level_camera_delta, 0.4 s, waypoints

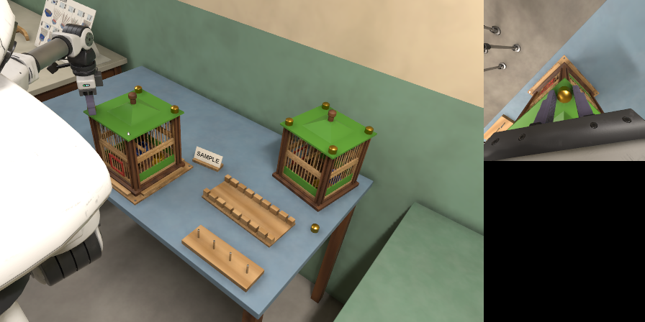R -423 642 1024, -1 100 0, -34 -1 94, 33. Base. Camera 889, 4 63 78, 100 -7 0

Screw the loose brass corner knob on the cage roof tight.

R500499500500416499482
